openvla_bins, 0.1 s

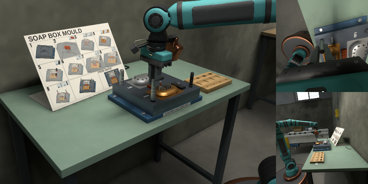R 58 -35 961, -3 90 42, -65 -34 68, 17. Camera 1332, 3 -91 -42

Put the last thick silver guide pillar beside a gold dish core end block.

128 132 130 128 128 128 0
